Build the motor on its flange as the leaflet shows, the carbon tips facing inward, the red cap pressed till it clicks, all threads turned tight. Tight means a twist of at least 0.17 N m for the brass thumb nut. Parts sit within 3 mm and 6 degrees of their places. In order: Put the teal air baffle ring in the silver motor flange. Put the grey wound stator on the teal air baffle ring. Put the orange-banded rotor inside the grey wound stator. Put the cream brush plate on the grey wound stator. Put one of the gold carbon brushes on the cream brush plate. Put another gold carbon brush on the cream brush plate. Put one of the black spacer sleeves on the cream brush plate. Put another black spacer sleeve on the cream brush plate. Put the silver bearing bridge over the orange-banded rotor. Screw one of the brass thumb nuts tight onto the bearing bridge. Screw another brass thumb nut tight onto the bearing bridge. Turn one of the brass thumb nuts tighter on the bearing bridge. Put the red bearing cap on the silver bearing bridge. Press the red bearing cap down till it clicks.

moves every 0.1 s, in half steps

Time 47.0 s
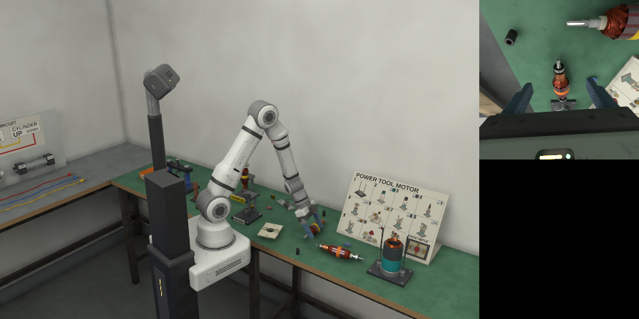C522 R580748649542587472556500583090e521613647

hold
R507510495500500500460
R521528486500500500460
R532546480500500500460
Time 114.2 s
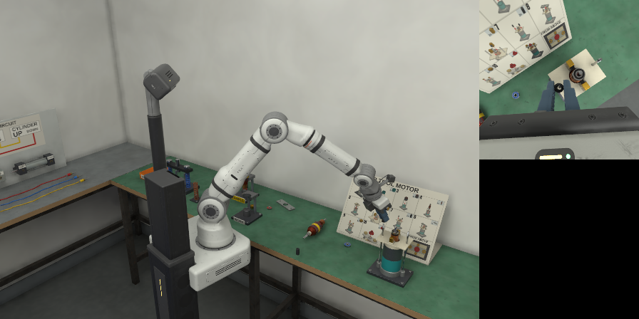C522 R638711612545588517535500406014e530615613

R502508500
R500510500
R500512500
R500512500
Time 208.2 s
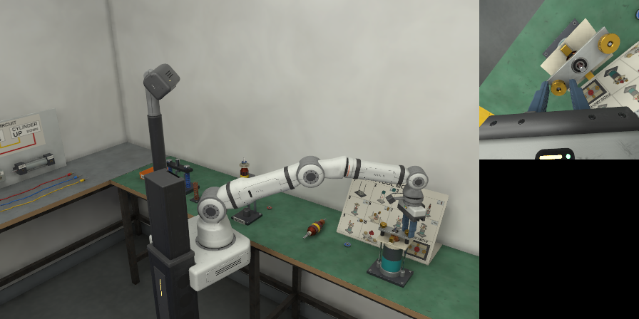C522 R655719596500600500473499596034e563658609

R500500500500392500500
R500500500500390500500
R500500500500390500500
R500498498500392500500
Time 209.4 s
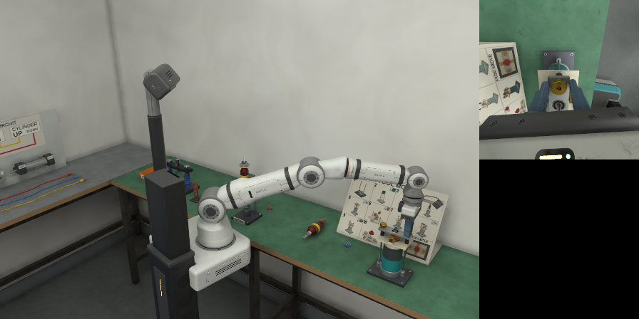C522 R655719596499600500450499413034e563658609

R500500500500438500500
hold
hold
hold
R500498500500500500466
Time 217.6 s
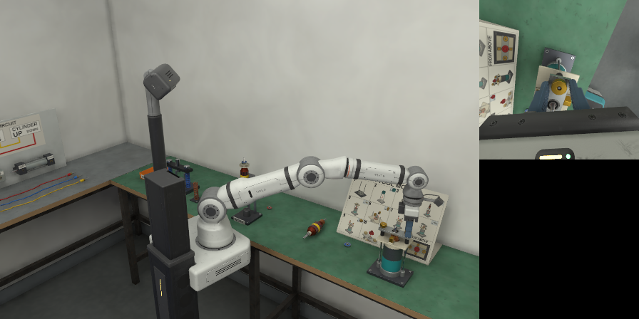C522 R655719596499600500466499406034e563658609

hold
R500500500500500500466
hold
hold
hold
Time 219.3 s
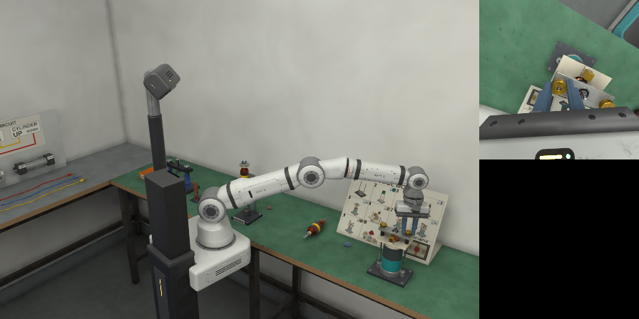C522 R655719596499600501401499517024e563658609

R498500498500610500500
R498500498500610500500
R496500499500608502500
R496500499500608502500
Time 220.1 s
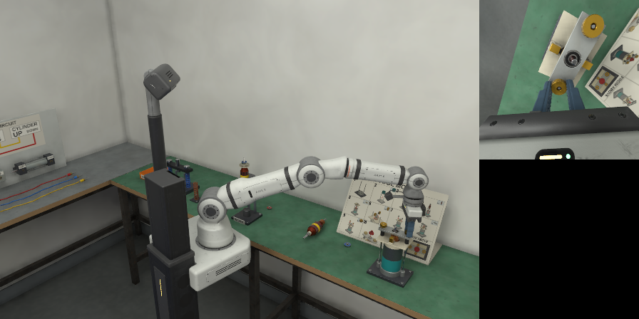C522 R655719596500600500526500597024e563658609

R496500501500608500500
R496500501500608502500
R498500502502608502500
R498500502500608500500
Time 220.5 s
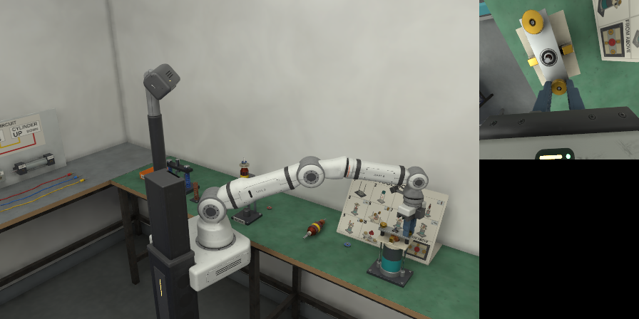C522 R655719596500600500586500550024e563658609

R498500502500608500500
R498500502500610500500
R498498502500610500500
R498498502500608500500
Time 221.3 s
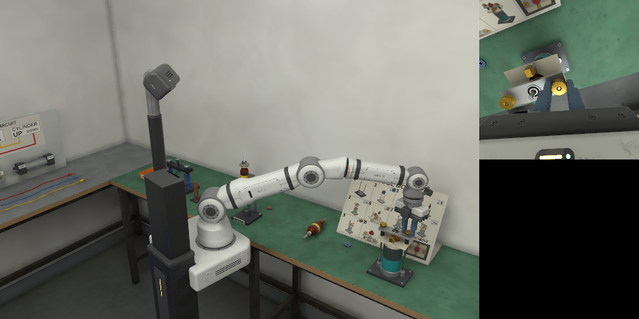C522 R655719596499600500550500414024e563658609

R500498500500598500500
R500498500500560500500
R500498500500524500500
hold
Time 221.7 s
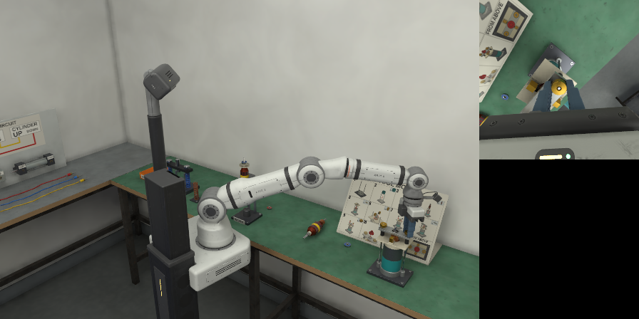C522 R655719596499600500507500400024e563658609

hold
R500498500500500500510
hold
hold
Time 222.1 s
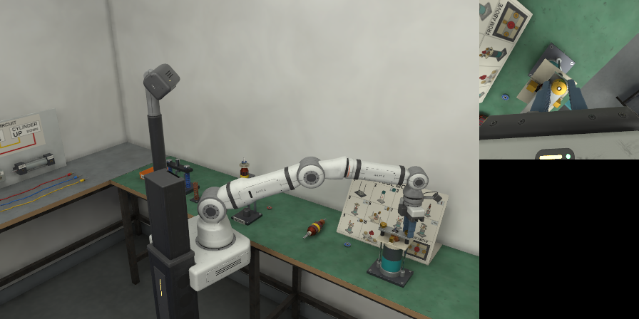C522 R655719596499600500506500400033e563658609

hold
R500502500500490500500
R500502500500452500500
R500500500500412500500
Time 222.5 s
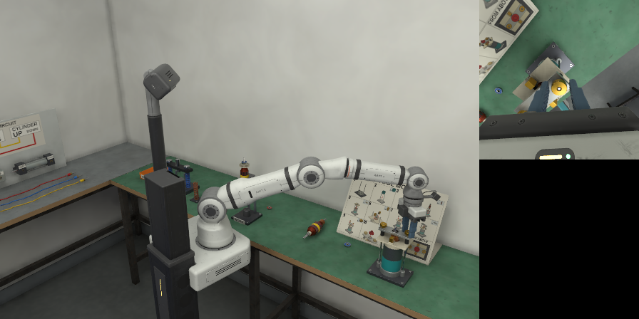C522 R655719596499600500529500404034e563658609

R498498500500394500500
R498498500500390500500
R500500500500390500500
R500500500502390500500
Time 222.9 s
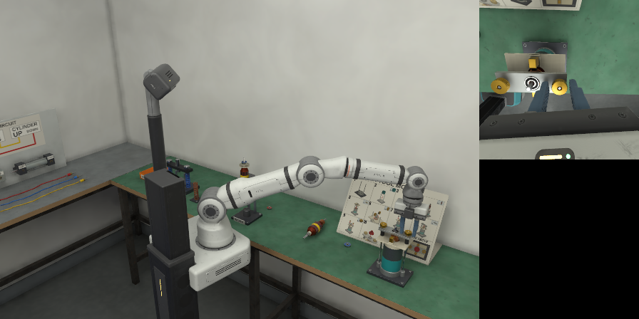C522 R655719596499600500588500453034e563658609

R500500500502390500500
R500500500500390500500
R500500500500390500500
R500500500500388500500
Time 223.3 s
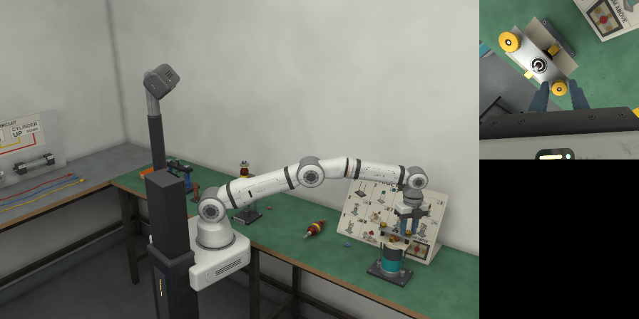C522 R655719596499600500598500520034e563658609

R500500500500388500500
R498498500500390500500
R500498500500390500500
R500500500500390500500
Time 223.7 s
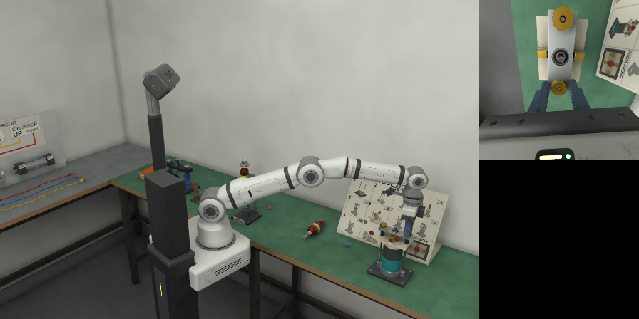C522 R655719596500600500553500585034e563657609

R500502500500390500500
R498500500500390500500
R498498500500390500500
R500498500500390500500
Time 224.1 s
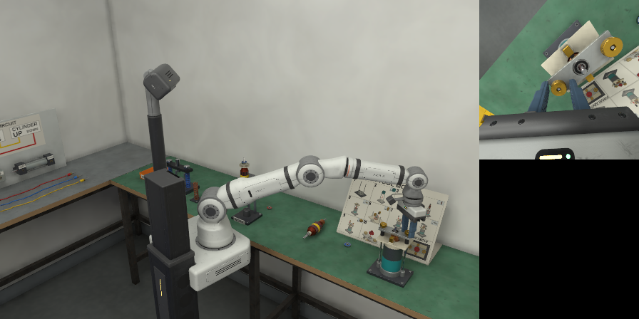C522 R655719596500600500468500595034e563657609

R500500500500388500500
R500500500500388500500
R500500500500390500500
R500500500500400500500
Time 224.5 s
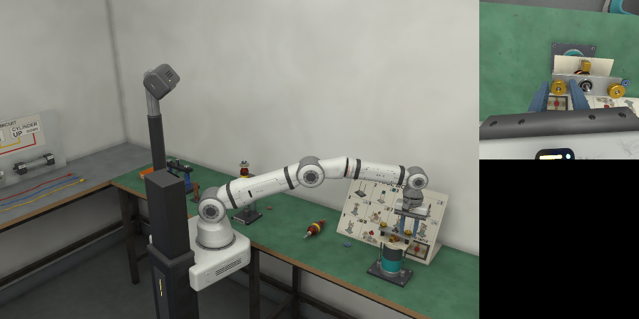C522 R655719596499600501410499543034e563658609

R500500500500438500500
hold
hold
R500500500500500500466
hold
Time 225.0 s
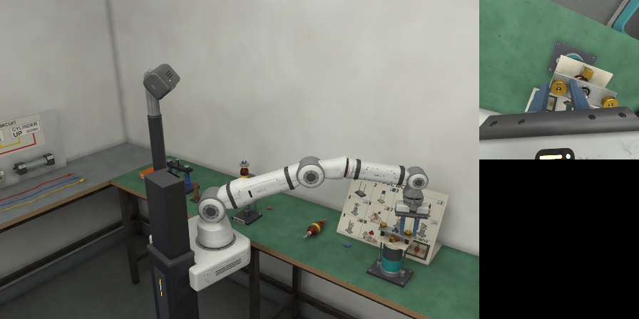C522 R655719596499600501403499526034e563658609

hold
hold
hold
hold
hold
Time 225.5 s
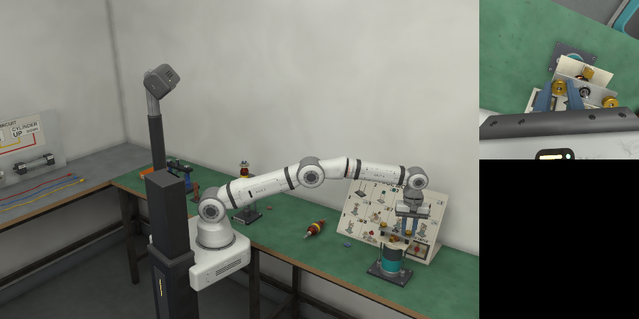C522 R655719596500600501403499526024e563658609

R498498500500526500500
R498498500500568500500
R498498500500596500500
R498498500500606502500
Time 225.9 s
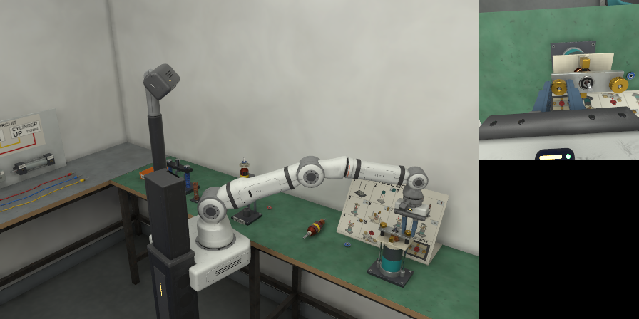C522 R655719596500600500421500561024e563657609

R498500500500606502500
R498500500500606500500
R498500500500590500500
R500500500500562500500
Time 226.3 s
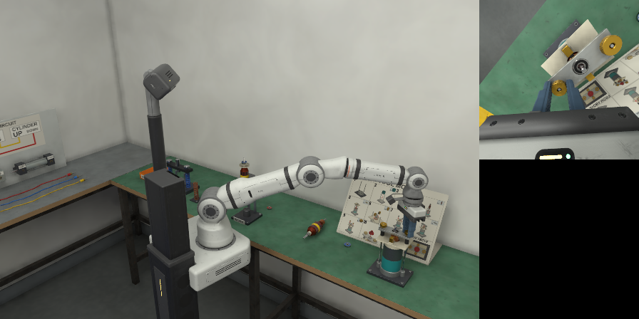C522 R655719596499600500486500599024e563658609

R500500500500542500500
R500500500500536500500
R500500500500536500500
R500500500500536500500
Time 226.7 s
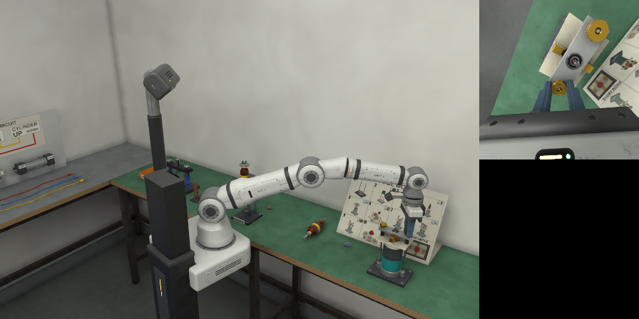C522 R655719596499600500512500599024e563658609

R500500500500552500500
R500498500500580500500
R500498500500582500500
R500500500500560500500
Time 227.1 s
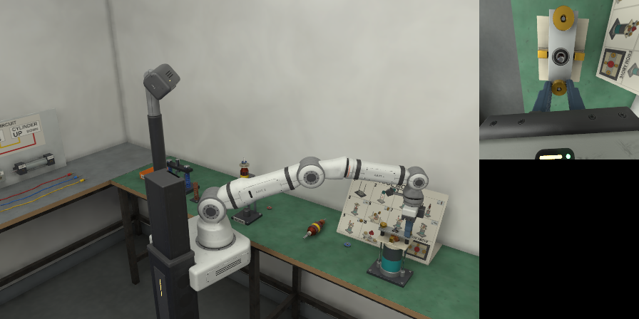C522 R655719596499600500557500582024e563658609

R498500500500542498500
R500500500500538500500
R500498500500536500500
R500498498500536500500
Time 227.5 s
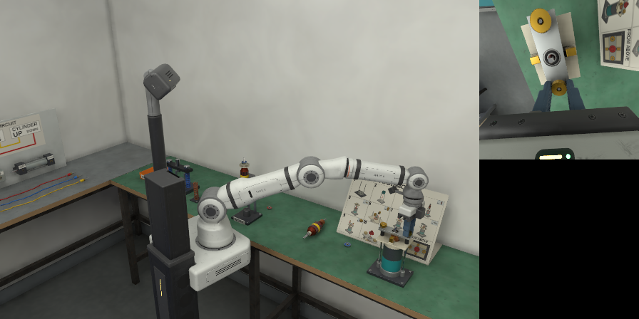C522 R655719596499600500577500564024e563658609

R498500500500552500500
R498500500500580500500
R500500498500580500500
R498500498500556500500
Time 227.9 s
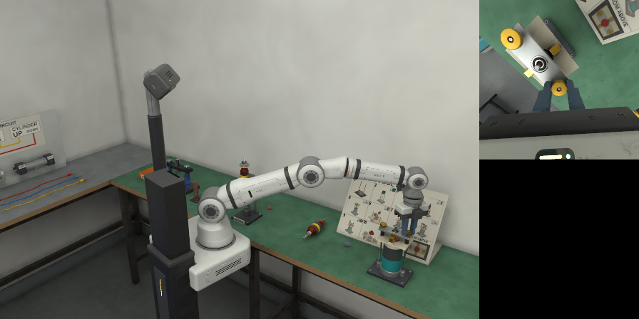C522 R655719596500600500598500521024e563658609

R498500498500536500500
R498500500500530500500
R498500500500528500500
R498500500500528500500
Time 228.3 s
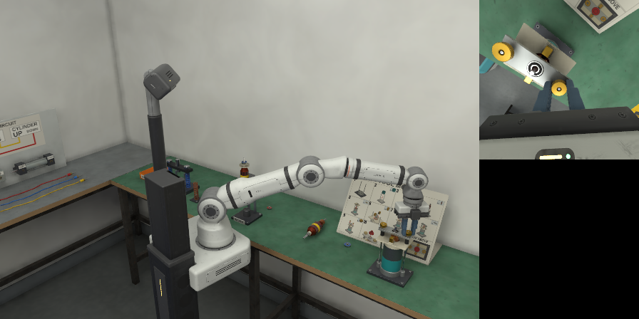C522 R655719596500600500600500500024e563657609

R498500500500542500500
R498500500500564502500
R498500500500558502500
R498500500500530500500
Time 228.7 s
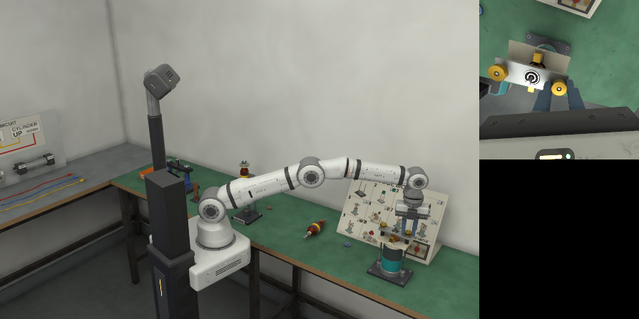C522 R655719596499600500594501467024e563658609

hold
hold
R498498500500518500500
R498498500500536500500
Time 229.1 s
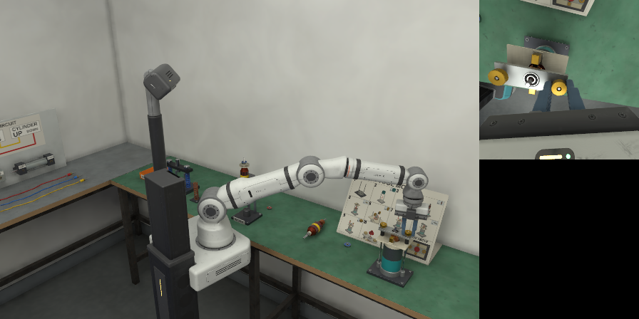C522 R655719596500600500591500460024e563657609

R498498500500546500500
R498500500500544500500
R498500500500528500500
hold
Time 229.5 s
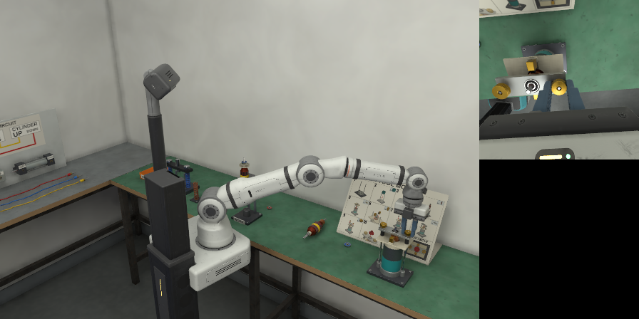C522 R655719596500600500577500436024e563657609

R500500502
hold
R500500502500504502500
R500500502500518502500
R500500502500534500500
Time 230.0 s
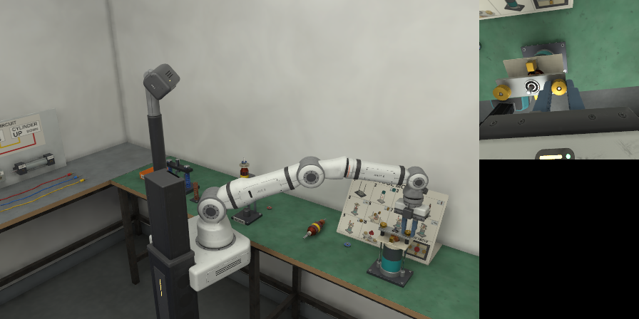C522 R655719596499600500573500432024e563658609

R500500500500544500500
R498500500500544500500
R498500500500530500500
hold
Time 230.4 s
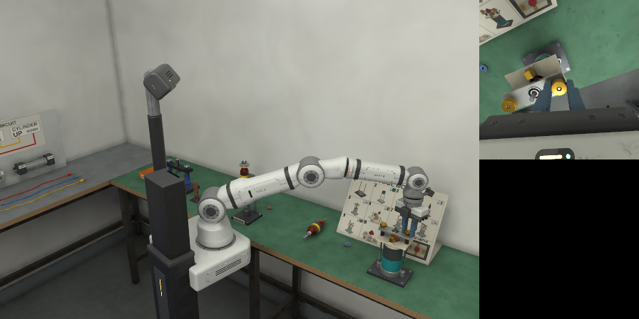C522 R655719596499600500553500415024e563658609

hold
R500498500500520500500
R500498500500538500500
R500498500500546500500
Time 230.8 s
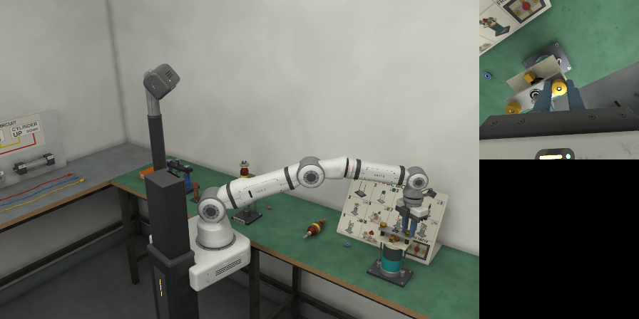C522 R655719596499600500540500408024e563658609

R500500500500542500500
R500500500500528500500
hold
hold
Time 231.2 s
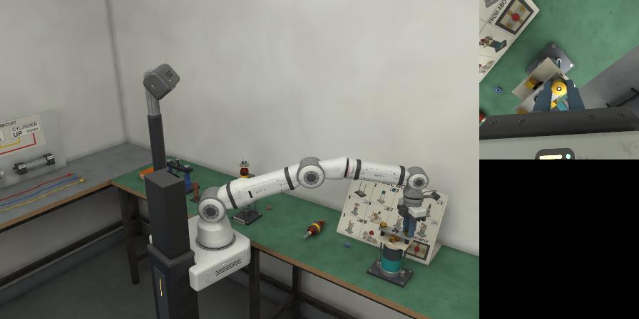C522 R655719596499600500521500402024e563658609

hold
R498500500500500500510
hold
hold
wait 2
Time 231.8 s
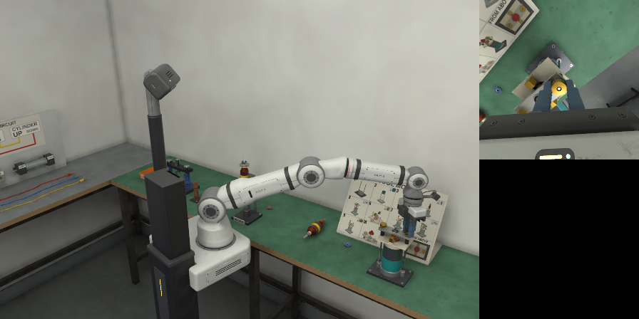C522 R655719596499600500521500402024e563658609

hold
hold
R500498500
hold
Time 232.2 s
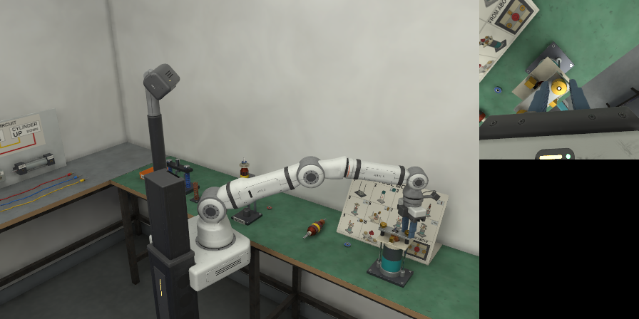C522 R655719596499600500521500402034e563658609

hold
R500500500500480500500
R500500500500442500500
R500500500500412500500
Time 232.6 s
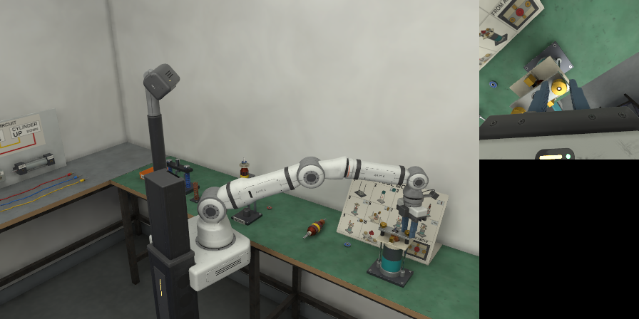C522 R655719596499600500538500408034e563658609

R500500500500402500500
R498498500500400500500
R498498500500400500500
R500500500502400500500
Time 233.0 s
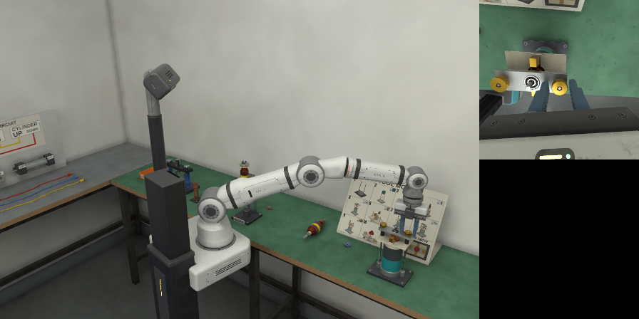C522 R655719596500600500590500456034e563657609

R500502500502402500500
R500502500500402500500
R500498500500400500500
R500498500500422500500
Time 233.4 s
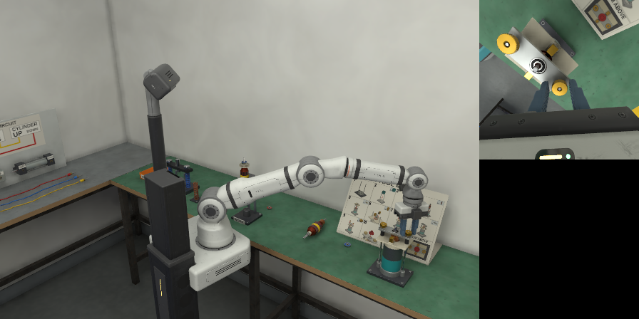C522 R655719596500600500597500525034e563658609

R500500500500460500500
hold
hold
hold
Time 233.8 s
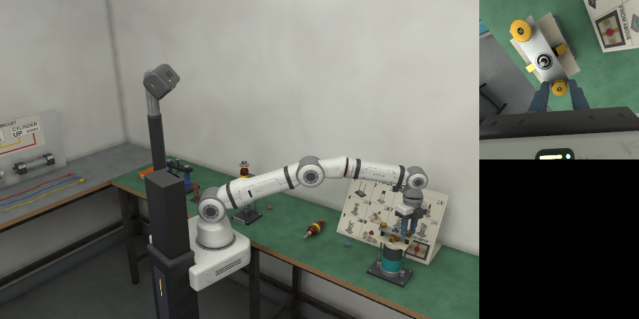C522 R655719596500600500591500542034e563657609

R500500498500500500466
hold
hold
R498500500
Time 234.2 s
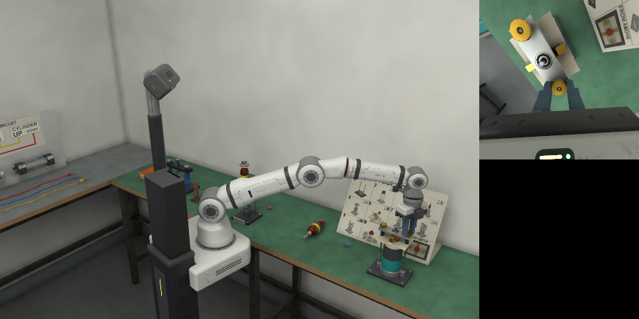C522 R655719596500600500591500542024e563658609

hold
hold
R498500500500514500500
R498500500500534500500
R498500500500556500500
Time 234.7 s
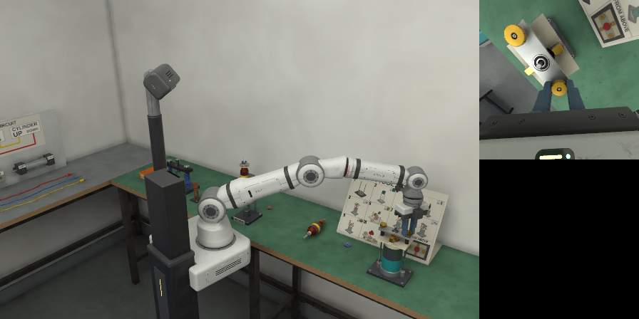C522 R655719596500600500596500528024e563657609

R498500498500572500500
R498500498500582500500
R498500498500586500500
R498500500500568500500
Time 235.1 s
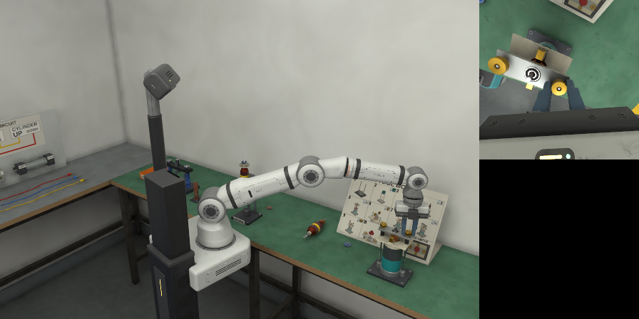C522 R655719596500600500598500479025e563657609

R498500500500536500500
hold
hold
R498500500500518502500
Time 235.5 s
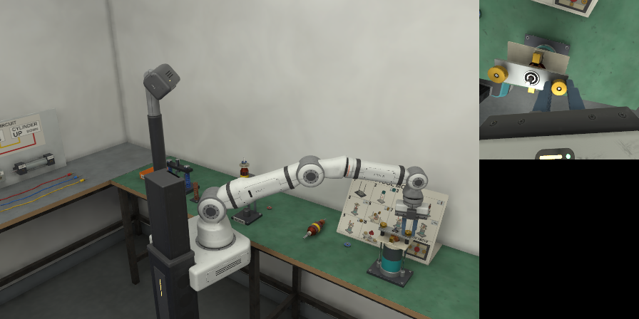C522 R655719596500600500593500463024e563657609

R498500500500536502500
R498500502500546500500
R500500502500544500500
R498500500500528500500
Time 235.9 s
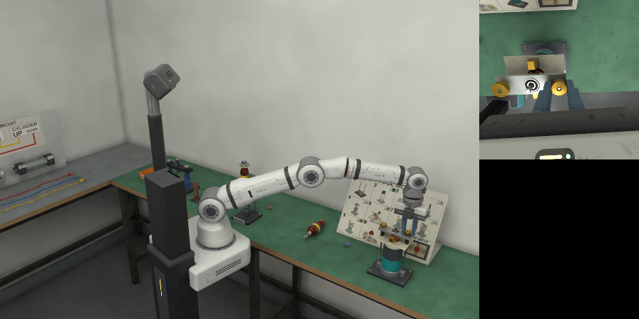C522 R655719596499600500578500437024e563658609

R498500500500512500500
hold
hold
R498500500500518500500
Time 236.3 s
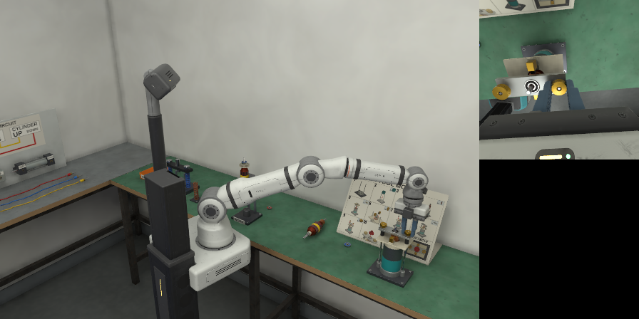C522 R655719596500600500576500435024e563658609

R498500500500536500500
R500500502500546500500
R500500502500544500500
R500500500500528500500
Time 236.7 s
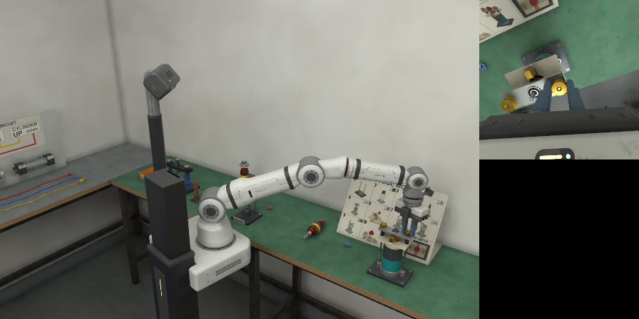C522 R655719596500600500556500417024e563658609

hold
hold
R498498500500520500500
R498498500500538500500
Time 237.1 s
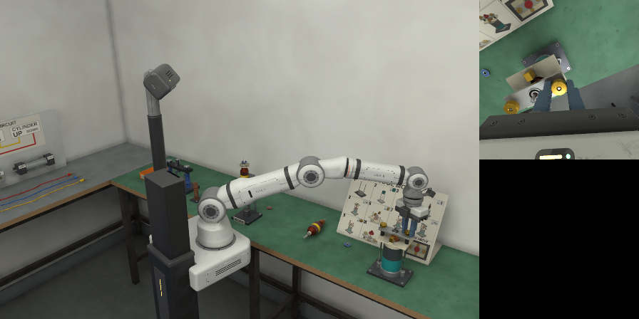C522 R655719596499600500548500412024e563658609

R500498500500546500500
R500500500500542500500
R500500500500528500500
hold
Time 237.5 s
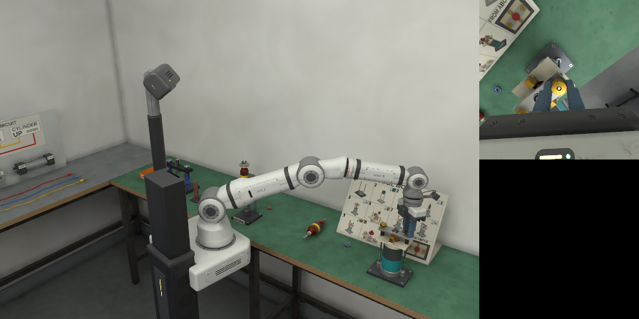C522 R655719596499600500522500402024e563658609

hold
hold
R500500500500502500517
hold
hold
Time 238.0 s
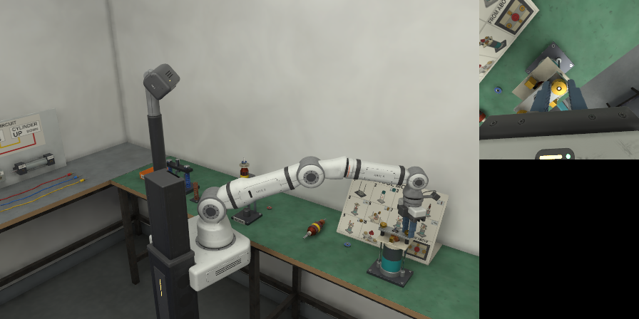C522 R655719596499600500521500402033e563658609

hold
hold
hold
R498488502500498500500
R497470504
